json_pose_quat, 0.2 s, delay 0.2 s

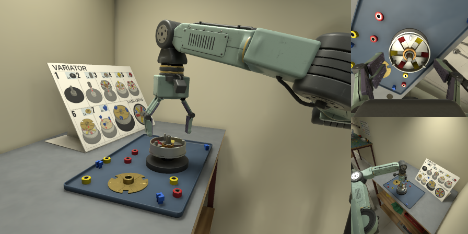R 596 280 104, -1 1 -100, -62 -79 0, 100. Base. Camera 263 764 273, 53 -82 -22, -83 -55 5
{"arm": {"position": [0.596, 0.280, 0.104], "rotation": [0.003, -0.945, 0.326, 0.007], "gripper": 0.100}, "base": [0.000, 0.000, 0.000]}

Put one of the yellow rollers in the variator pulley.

{"arm": {"position": [0.570, 0.309, 0.144], "rotation": [0.066, -0.820, 0.563, 0.087], "gripper": 0.047}}
